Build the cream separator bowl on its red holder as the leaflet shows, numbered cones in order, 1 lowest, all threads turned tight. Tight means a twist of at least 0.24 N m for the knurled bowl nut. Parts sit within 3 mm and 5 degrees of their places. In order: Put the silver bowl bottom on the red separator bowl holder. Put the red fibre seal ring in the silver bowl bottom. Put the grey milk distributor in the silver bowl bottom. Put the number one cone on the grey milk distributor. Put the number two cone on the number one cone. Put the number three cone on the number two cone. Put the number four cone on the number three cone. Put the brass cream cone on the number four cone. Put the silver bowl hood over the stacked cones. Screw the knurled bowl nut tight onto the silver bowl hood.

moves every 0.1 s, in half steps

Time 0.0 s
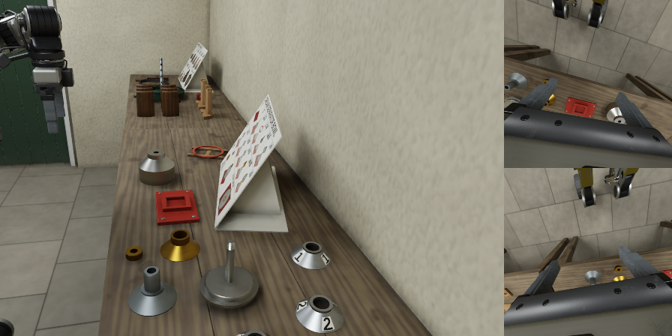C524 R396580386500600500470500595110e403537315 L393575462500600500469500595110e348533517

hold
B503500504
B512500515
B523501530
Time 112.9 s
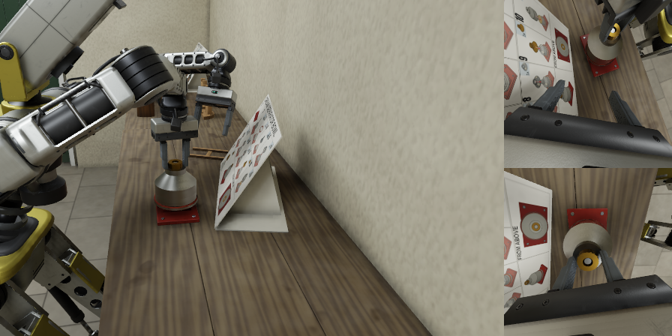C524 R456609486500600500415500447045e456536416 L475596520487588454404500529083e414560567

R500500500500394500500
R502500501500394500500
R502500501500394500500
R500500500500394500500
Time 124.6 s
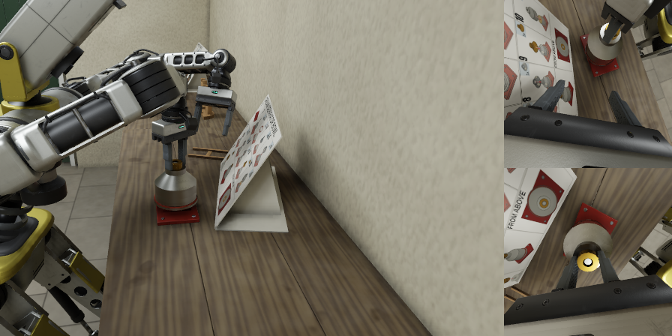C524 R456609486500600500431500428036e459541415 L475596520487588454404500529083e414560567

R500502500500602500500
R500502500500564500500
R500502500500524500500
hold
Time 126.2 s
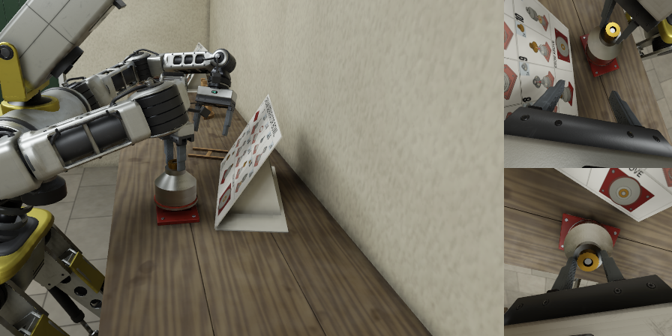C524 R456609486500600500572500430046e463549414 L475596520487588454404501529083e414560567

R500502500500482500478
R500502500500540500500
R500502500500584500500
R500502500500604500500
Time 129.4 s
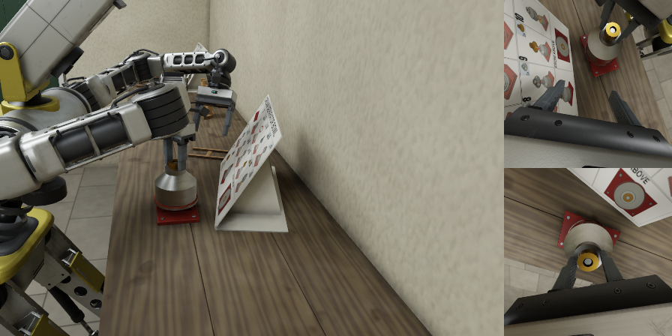C524 R456609486500600500574500433034e463550414 L475596520487588454404500529083e414560567

R500502500500584500500
R500504500500604500500
R500504500500604500500
R500500500500464500500
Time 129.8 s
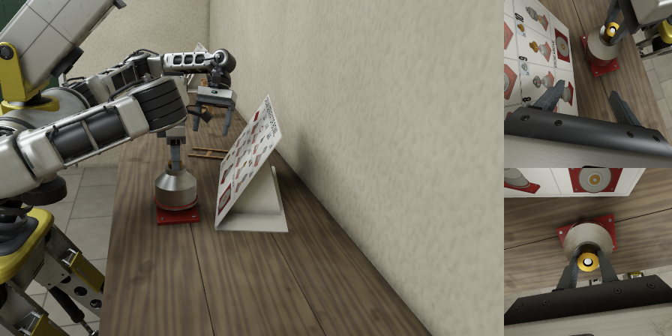C524 R456609486500600500516500401035e462547414 L475596520487588454404500529083e414559567

R500500500500420500500
hold
R500500500
hold
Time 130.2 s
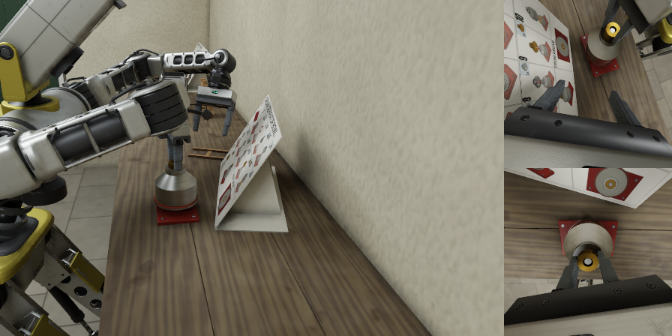C524 R456609486500600500548500412035e462548414 L475596520487588454404500529083e414560567

R500500500500512500500
R500500500500538500500
R500500500500548500500
R500500500500528500500
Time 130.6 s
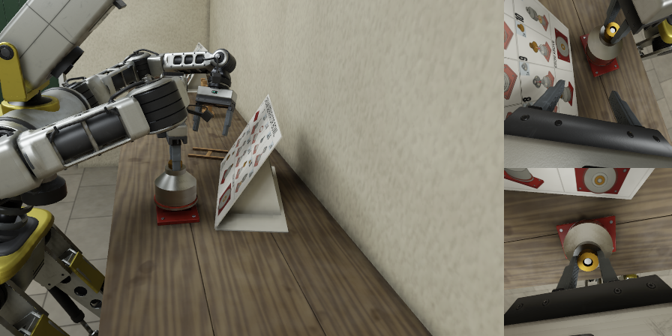C524 R456609486500600500528500404035e462547414 L475596520487588454404500529083e414559567

hold
R500500500500504500500
hold
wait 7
R502500501500502500530
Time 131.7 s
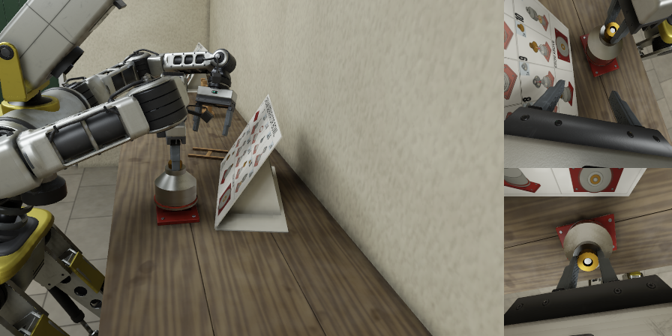C524 R456609486500600500525500403035e462547414 L475596520487588454404500529083e414560567

hold
hold
hold
R498490499
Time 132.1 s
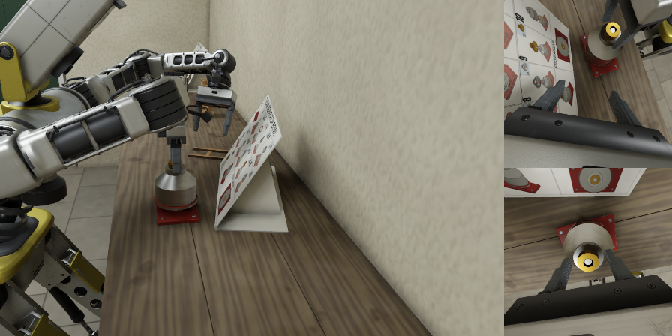C524 R456609486500600500525500403065e462547414 L475596520487588454404500529083e414560567

R498468499
R500448493
R497440479
R491442459
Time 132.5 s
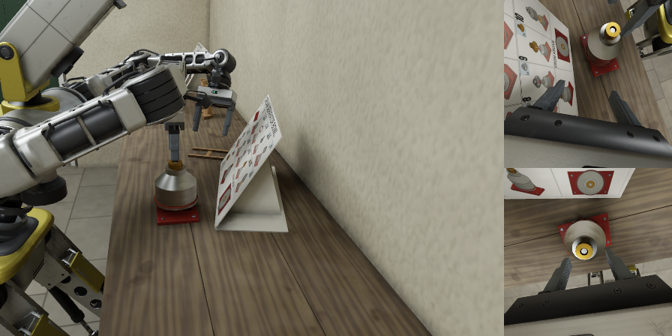C524 R455597483500600500525500403065e461543412 L475596520487588454404500529083e414560567

R487450435
R486460422
R488466423
R488472438
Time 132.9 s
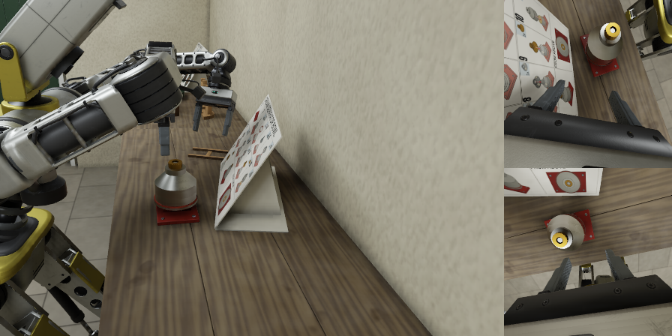C524 R452589467500600501524501403065e462537397 L475596520487588454404500529083e414560567

R491478454
R492486471
hold
R501500498
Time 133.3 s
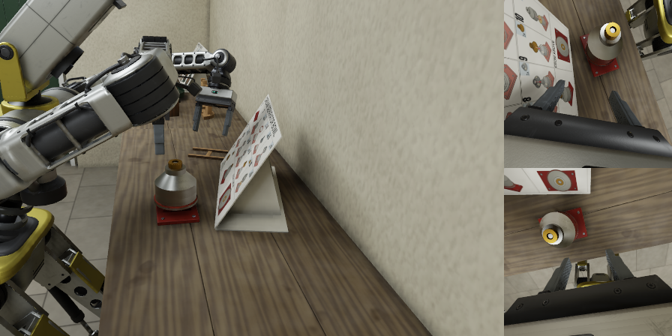C524 R451586462500600500524500403065e462535390 L475596520487588454404500529083e414560567

hold
hold
hold
hold
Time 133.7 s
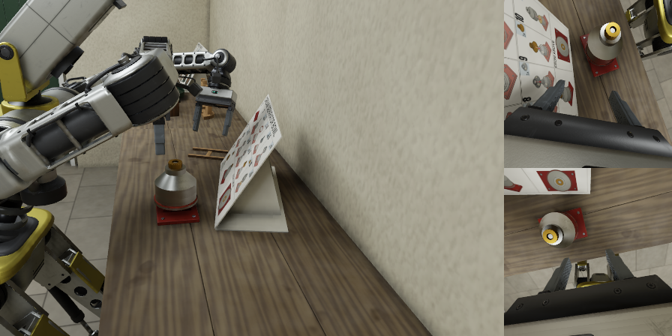C524 R451586462500600500525500403065e462535391 L475596520487588454404500529083e414560567

hold
hold
hold
hold
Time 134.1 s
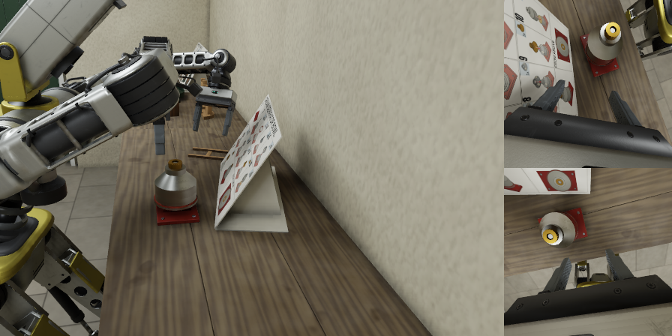C524 R451586462500600500524500403065e462535391 L475596520487588454404500529083e414560567

done
